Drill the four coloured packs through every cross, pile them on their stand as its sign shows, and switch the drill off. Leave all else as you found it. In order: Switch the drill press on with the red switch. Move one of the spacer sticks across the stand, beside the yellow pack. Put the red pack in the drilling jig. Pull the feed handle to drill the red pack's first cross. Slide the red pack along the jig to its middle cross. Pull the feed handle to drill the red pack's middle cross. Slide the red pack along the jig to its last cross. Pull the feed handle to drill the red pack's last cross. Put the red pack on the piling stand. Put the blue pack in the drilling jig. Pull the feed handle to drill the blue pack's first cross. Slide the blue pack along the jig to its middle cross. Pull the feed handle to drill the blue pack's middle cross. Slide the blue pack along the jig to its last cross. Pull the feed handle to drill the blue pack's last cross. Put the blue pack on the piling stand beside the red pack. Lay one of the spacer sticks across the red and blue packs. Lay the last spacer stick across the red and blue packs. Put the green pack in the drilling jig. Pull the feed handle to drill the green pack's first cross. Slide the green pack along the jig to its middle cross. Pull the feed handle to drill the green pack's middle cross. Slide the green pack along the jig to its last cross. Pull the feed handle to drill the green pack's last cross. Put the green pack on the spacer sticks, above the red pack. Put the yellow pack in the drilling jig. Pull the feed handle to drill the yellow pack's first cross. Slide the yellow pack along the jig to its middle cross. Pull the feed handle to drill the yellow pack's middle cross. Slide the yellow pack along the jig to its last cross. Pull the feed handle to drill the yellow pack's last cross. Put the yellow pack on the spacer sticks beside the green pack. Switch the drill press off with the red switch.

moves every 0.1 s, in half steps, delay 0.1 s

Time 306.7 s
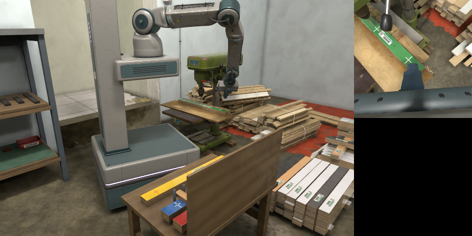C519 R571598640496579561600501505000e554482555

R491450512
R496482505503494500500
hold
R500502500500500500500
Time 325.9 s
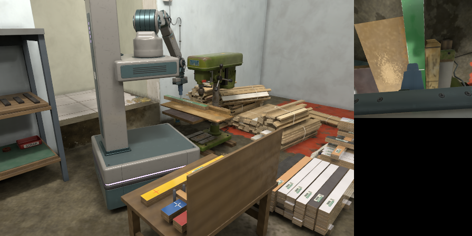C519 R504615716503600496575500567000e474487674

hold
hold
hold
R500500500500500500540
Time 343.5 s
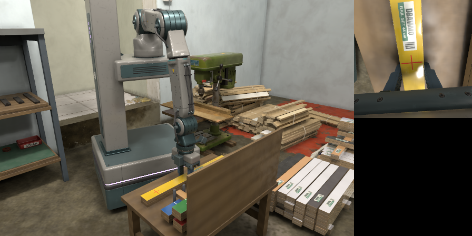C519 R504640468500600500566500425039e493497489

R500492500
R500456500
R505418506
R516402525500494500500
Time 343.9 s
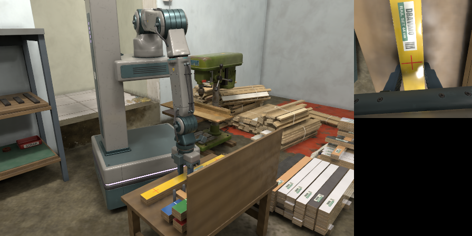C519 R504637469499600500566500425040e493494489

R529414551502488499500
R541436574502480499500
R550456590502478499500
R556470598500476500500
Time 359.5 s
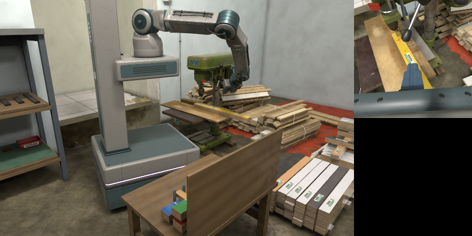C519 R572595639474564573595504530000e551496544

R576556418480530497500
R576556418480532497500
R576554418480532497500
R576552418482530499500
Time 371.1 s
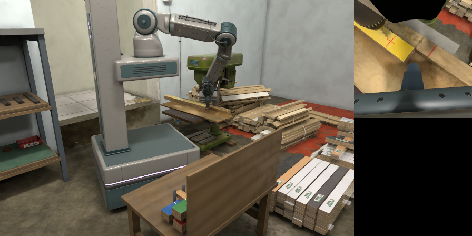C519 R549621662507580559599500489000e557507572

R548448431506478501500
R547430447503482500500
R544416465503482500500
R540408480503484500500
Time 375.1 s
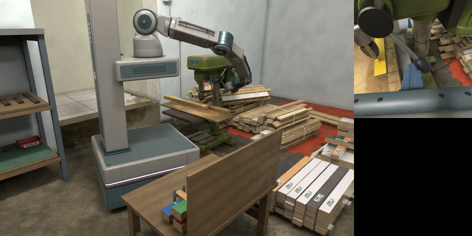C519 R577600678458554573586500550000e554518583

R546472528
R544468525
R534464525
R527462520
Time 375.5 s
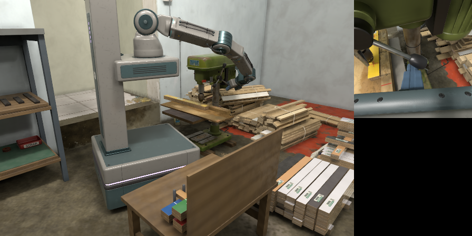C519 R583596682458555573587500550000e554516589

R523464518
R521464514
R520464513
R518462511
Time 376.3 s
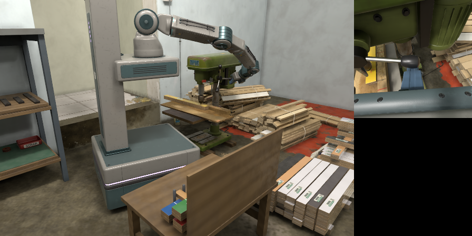C519 R588587685459555573587500549000e555512591

hold
hold
R488522494
R470556483
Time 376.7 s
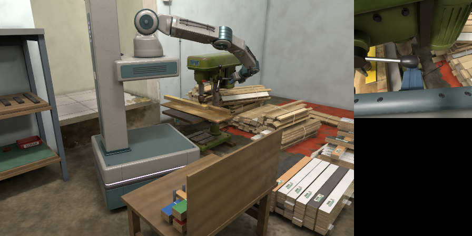C519 R588587685459555573587500549000e555512591

R446576468
R429562459
R411538452
R400510450
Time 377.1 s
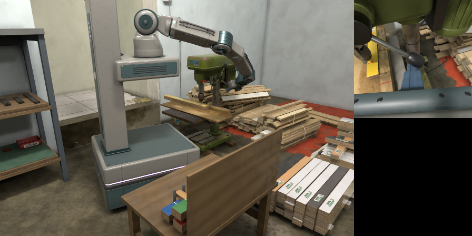C519 R581601679460555573588500548000e555517583

R395474451
R399446456
R431446455
R456446458
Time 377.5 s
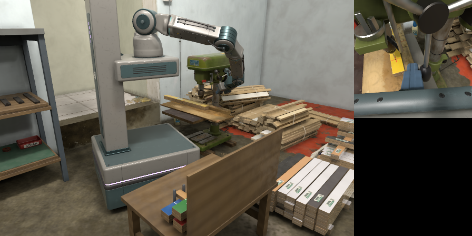C519 R561599668460555573587500548000e555511565

R478446461
R496448455
R506458445496502498500
R493472440490502497500
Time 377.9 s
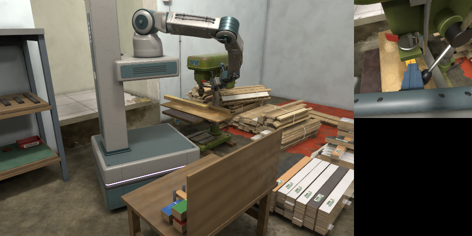C519 R555588659459555573587500549000e554498552

R463500445480500493500
R435520447470498490500
R416530448463498488500
R413532448463500488500
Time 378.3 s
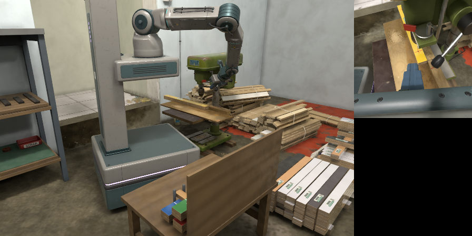C519 R548588648462566565588502548000e553487551

R413532451463498488500
R411530459462498486500
R408528481465496484500
R405526507470492483500
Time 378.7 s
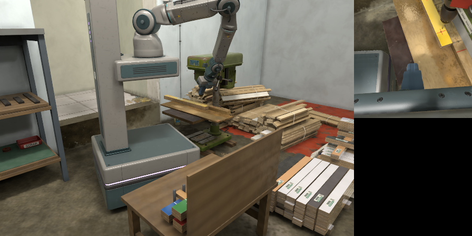C519 R530595638469584545588507547000e555471567

R410522537477490482500
R420516563482488483500e456482694
R429512579488488484500
R432510586492486486500
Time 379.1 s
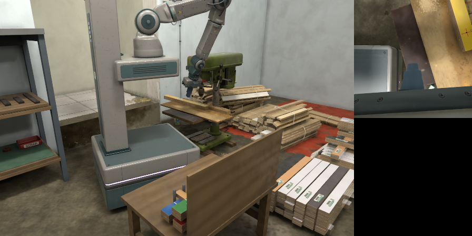C519 R512600644478593529586505551000e550464606

R433508588492486486500
R435508589492486486500
R433508591494486485500
R435510589494486485500
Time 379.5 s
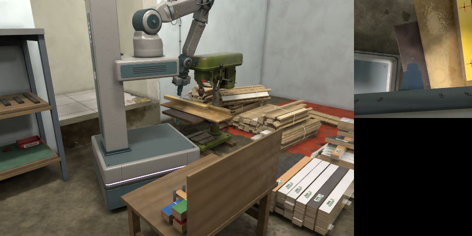C519 R498602662485597521581500559000e532462638

R439510591492486486500
R448512594492488486500
R466516598490490487500
R486522601488492487500
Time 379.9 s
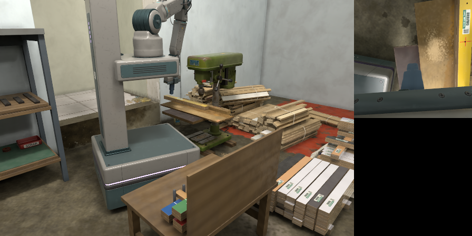C519 R486604681493599515575495567000e502460661

R516526601487496490500
R541528594487500490500e404558535
R564530582487504492500e438574527
R569530575486504495500
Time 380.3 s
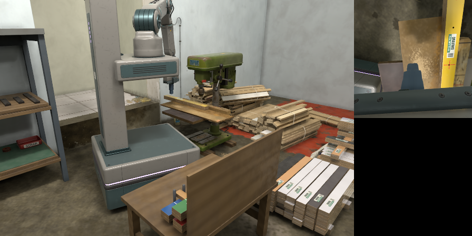C519 R489609701500600506572496569000e477468671

R571526564489504496500
R559522551492504496500
R534514529496504498500
hold
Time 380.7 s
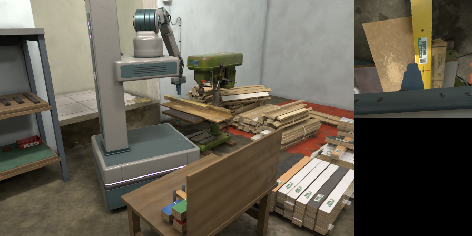C519 R502615715503600497574500567000e473484674

hold
R500498500
hold
hold
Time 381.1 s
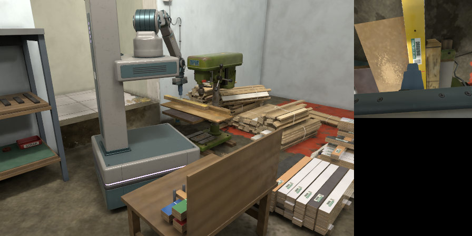C519 R504616716503600496575500566000e474486674

hold
hold
hold
hold
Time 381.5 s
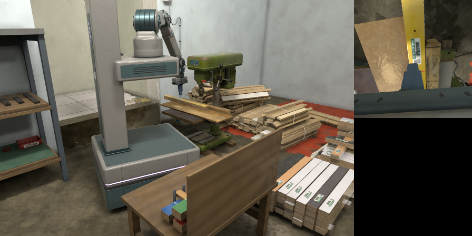C519 R504616716503600496575500566000e474486674

hold
hold
R500500500500500500540
R500500500500500500540
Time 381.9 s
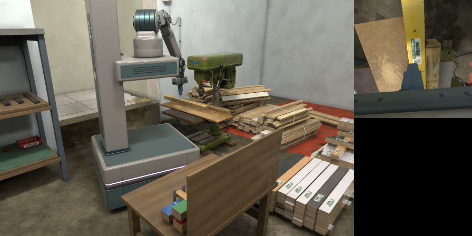C519 R504616716503600496575500566000e474486674

R500500500500500500540
hold
hold
hold
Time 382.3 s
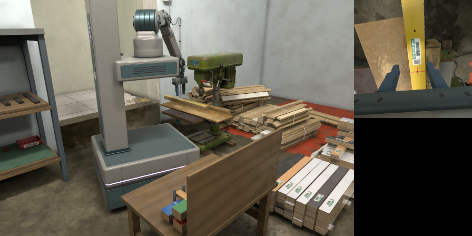C519 R504616716503600496575500566053e474486674

R503506498
R510524497
R516538498
R516540498
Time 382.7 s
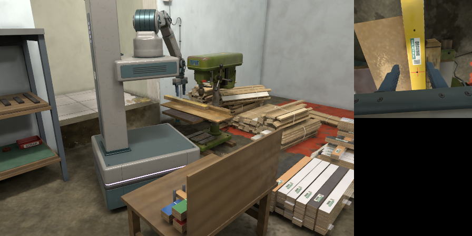C519 R505617716503600496575500566053e475488674

R513532498
R507526500
R500518497
R491508492
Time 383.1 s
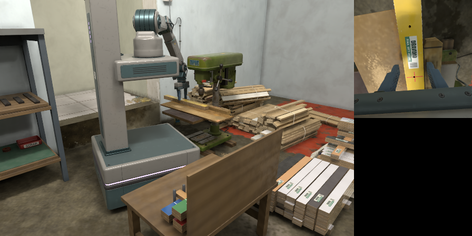C519 R507625716503600496575500566053e478495674

R484502485
R477502480
R477504480
R486512488
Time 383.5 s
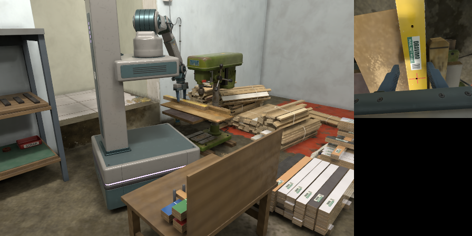C519 R505626714504600497575499566053e477494674

R495518496
R500522500
R500518500
hold
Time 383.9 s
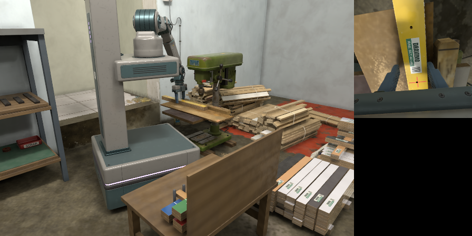C519 R503629712504600496575500566053e476496674

hold
hold
hold
hold
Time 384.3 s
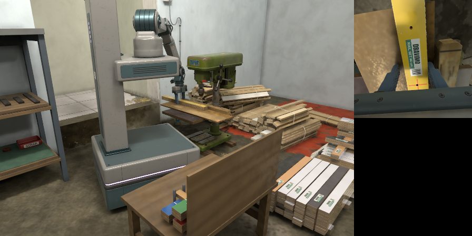C519 R503630712503600496575500566053e476498674

hold
hold
hold
hold
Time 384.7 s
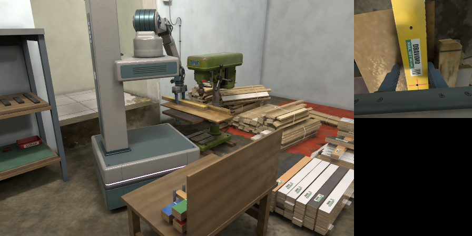C519 R503630712503600496575500566053e476498674

hold
hold
hold
R500500500500502500460
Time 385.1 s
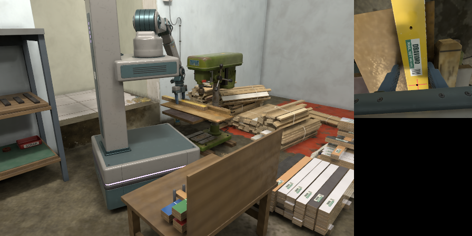C519 R503630712503600496575500566053e476498674

R500500500500502500460
R500500500500500500490
R500500500500500500490
R498498497500500500490
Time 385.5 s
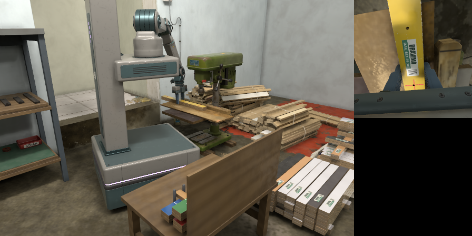C519 R503630712503600496575500566040e476498674

R478490477
R454478452
R444470442
R449470446e470448503
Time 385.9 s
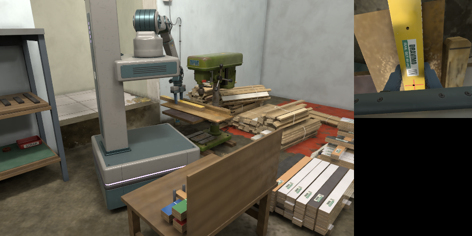C519 R498628707503600497575500566040e475492674

R466480465
R486490485
hold
hold
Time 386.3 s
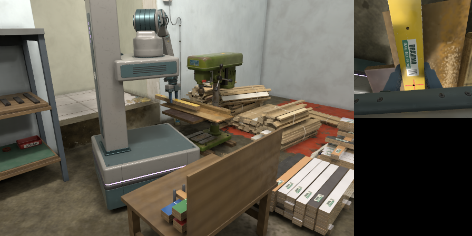C519 R491625700503600496575500566040e471485675

hold
hold
hold
hold
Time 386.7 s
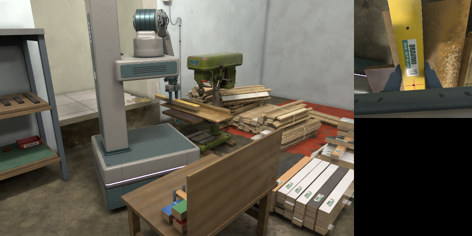C519 R491625700503600496575500566040e471485675

hold
hold
hold
hold
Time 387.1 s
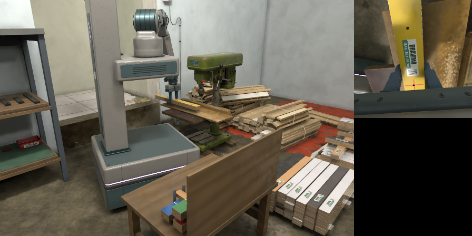C519 R491625700503600496575500566040e471485675

R496490461
R490484420
R494478392
R503478390499502498500
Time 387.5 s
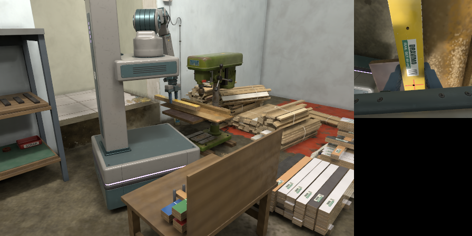C519 R490623692503600497575500566040e474481674

R519480388497504500500
R531482392498506501500
R546484395498508501500
R558484401500510500500
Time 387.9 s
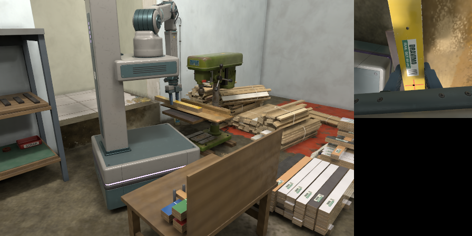C519 R493620670503600496576500565040e489473670

R567484407499510498500
R571486409498512501500e607492439
R573486410498512501500e604492432
R573488410499512498500e599494425
